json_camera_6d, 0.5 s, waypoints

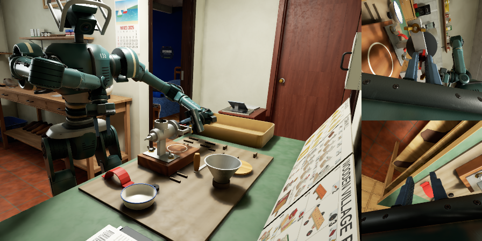R -319 52 991, 13 99 -6, 90 -9 42, 33. L 6 23 1043, -59 20 -78, -33 -94 0, 14. Base. Camera 450, 3 -96 -27
{"right": {"position": [-0.319, 0.052, 0.991], "rotation": [-0.410, 0.111, 0.905, 0.903, -0.089, 0.420], "gripper": 0.033}, "left": {"position": [0.006, 0.023, 1.043], "rotation": [0.739, -0.260, -0.621, -0.330, -0.944, 0.003], "gripper": 0.014}, "base": [0.000, 0.000, 0.000]}

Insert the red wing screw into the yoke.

{"right": {"position": [-0.319, 0.052, 0.990], "rotation": [-0.410, 0.111, 0.905, 0.903, -0.089, 0.420], "gripper": 0.033}, "left": {"position": [0.005, 0.022, 1.042], "rotation": [0.738, -0.265, -0.620, -0.332, -0.943, 0.009], "gripper": 0.049}, "base": [0.000, 0.000, 0.000]}
